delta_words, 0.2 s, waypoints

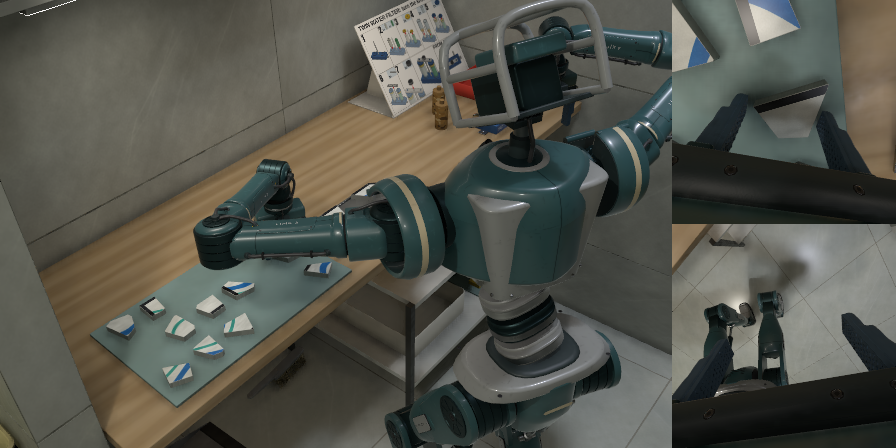R 415 768 1378, 0 100 0, 93 0 37, 110. L -181 1006 1279, 0 100 0, 94 0 34, 71. Base. Camera 1033, -3 59 81, 100 6 0

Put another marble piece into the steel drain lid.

R right 0 L right 0 close 17 B500500500
